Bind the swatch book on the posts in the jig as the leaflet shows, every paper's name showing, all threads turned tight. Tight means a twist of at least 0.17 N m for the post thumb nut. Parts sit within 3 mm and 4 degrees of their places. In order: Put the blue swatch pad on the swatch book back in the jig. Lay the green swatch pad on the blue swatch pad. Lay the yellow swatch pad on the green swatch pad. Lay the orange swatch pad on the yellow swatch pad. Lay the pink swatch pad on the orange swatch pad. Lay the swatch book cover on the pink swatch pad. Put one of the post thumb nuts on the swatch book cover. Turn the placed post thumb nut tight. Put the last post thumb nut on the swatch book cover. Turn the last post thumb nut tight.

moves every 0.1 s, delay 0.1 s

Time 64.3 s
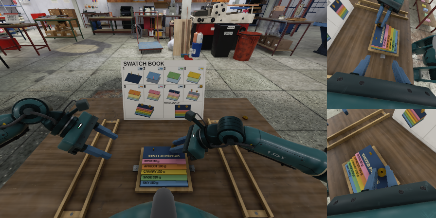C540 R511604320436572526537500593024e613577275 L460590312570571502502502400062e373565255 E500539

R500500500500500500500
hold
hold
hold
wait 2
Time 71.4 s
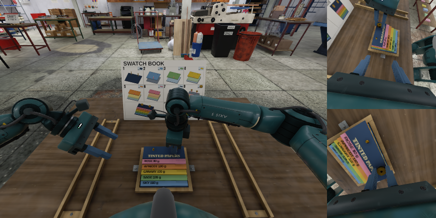C540 R512606319500600498531501595023e584561304 L460590311570571502502501400062e373565255 E500539

R500500500502554500500e500500500
R500500500502554500500
R500500500501555500500e499501500
R500500500501555500500
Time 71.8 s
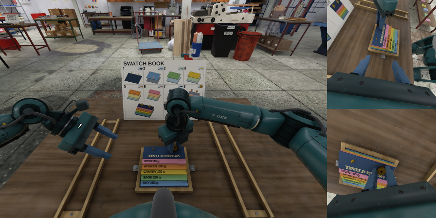C540 R512606319500600499591500542023e584562303 L460590311570571502502501400062e373565255 E500539

R500500500501555500500e500496501
R500500500501555500500
R500500500501555499500
R500499500501555500500e498505499
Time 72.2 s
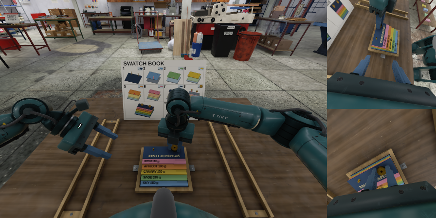C540 R512606319500600500592500460023e584562303 L460590312570571502502502400062e373565255 E500539

R500500500500555500500
R499499500500551500500
R499499500501531500500
R500500500500511500500
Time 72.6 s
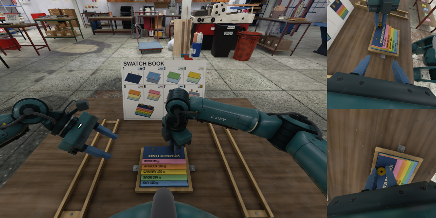C540 R512606319500600499539499408023e583565303 L460590312570571502502501400062e373565255 E500539

hold
R500499500
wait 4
R500498500
hold
hold
hold
R500499500500500500510
hold
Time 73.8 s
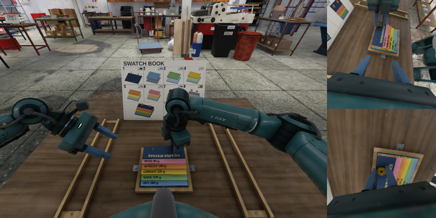C540 R512606319500600499535499406023e583565302 L460590311570571502502501400062e373565255 E500539

hold
hold
R500500499500487500500
R500500499500465500500
